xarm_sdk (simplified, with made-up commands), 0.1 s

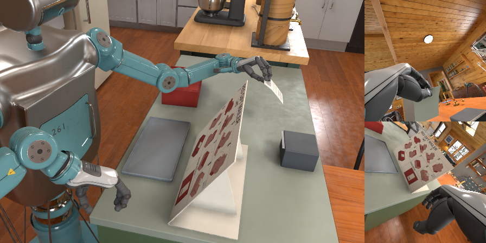R 389 -189 174, 0 0 -100, 77 64 0, 46, tips 15 16 124, 21 77 125, 4 77 125. L 597 550 205, 75 -54 -39, -50 -6 -87, 0, tips 16 -43 124, 20 -53 125, 4 -53 125. Base. Camera 725 -587 739, -31 77 -56, 92 39 4
right.set_servo_cartesian([388.9, -188.7, 173.6, 180.0, 0.2, 130.0])
right.set_gripper_position(404)
right.move_thumb(15.1, 16.4, 124.2)
right.move_index(21.2, 77.2, 125.1)
right.move_middle(4.0, 76.9, 125.0)
left.set_servo_cartesian([596.7, 549.8, 204.6, -114.4, -17.9, -117.8])
left.set_gripper_position(0)
left.move_thumb(15.7, -42.5, 124.1)
left.move_index(20.3, -53.3, 125.0)
left.move_middle(4.3, -53.0, 125.4)
base.move(0.0, 0.0, 0.0)

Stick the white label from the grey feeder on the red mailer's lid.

right.set_servo_cartesian([388.8, -188.8, 173.6, 180.0, 0.2, 129.9])
right.set_gripper_position(403)
right.move_thumb(15.3, 17.0, 124.1)
right.move_index(21.2, 77.0, 125.5)
right.move_middle(4.0, 76.7, 125.0)
left.set_servo_cartesian([555.3, 580.5, 222.6, -114.4, -17.9, -116.8])
left.set_gripper_position(1)
left.move_thumb(16.7, -53.9, 119.9)
left.move_index(19.9, -44.9, 121.7)
left.move_middle(4.5, -48.2, 123.2)
base.move(-0.1, 0.2, 0.0)
